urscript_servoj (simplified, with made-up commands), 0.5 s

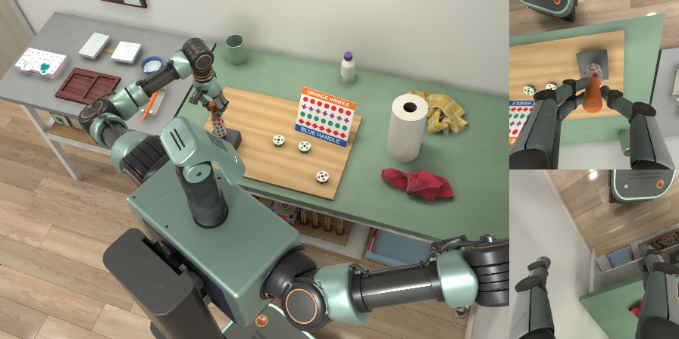R joints -46 136 124 91 -29 -37, 374 -356 154, 0 0 -100, 0 100 0, 126, tips 0 -75 146, 12 74 147, -12 74 147. L joints 3 68 108 70 -99 -61, 416 470 212, 0 -1 -100, -21 98 -1, 13, tips 0 15 144, 12 -14 146, -12 -14 146. Torso joints 720. Base. Camera -185 -492 1516, 33 45 -83, 68 -72 -12
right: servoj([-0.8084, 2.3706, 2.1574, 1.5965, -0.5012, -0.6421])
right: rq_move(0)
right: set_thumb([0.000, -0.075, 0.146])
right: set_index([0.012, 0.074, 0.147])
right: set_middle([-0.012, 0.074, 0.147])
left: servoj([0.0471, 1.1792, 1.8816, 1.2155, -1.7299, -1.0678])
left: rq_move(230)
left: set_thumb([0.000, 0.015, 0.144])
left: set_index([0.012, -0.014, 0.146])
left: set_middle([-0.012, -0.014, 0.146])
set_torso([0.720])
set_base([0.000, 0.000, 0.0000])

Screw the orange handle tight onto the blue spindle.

left: servoj([0.0724, 1.1422, 1.8785, 1.1790, -1.7658, -2.2011])
left: rq_move(255)
left: set_thumb([0.000, 0.001, 0.138])
left: set_index([0.012, -0.003, 0.142])
left: set_middle([-0.012, -0.003, 0.141])
set_base([0.000, 0.000, -0.0003])
